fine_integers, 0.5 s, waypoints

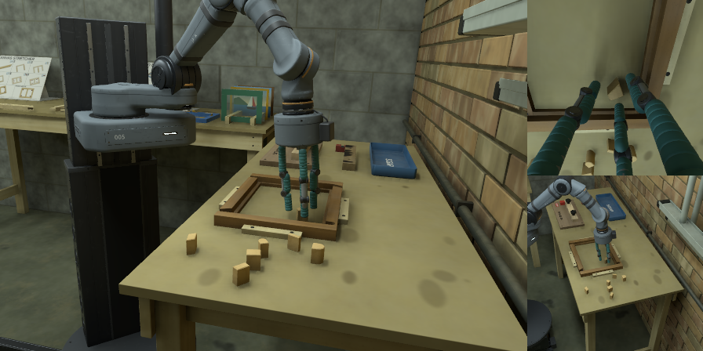R 544 265 895, 9 7 -99, -4 100 6, 48. Base. Camera 1198 -239 1208, -81 50 -29, 52 86 4
54424,26541,89487,-639,30520,994,4768,0,0,0

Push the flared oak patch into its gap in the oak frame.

54769,26360,89139,2670,31391,-159,769,0,-1,1
